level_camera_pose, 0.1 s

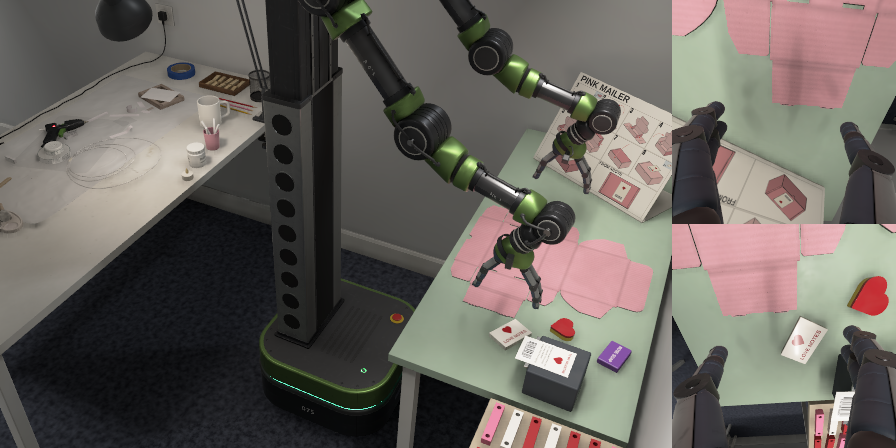R 398 1152 1260, 0 100 0, 89 0 -45, 126, tips 0 -73 146, 12 72 147, -12 72 147. L 642 1152 1723, 0 100 0, -88 0 47, 126, tips 0 73 146, 12 -72 147, -12 -72 147. Base. Camera 2052, 0 60 80, 100 0 0
R600788565500600500589500455126t500500500i500500500m500500500 L660788681500600500412500547126t500500500i500500500m500500500 B500500500

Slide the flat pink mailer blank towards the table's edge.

R603787568509599494597490476107t500510500i500490500m500490500 L660787677508600497425509565107t500489500i500511500m500511500
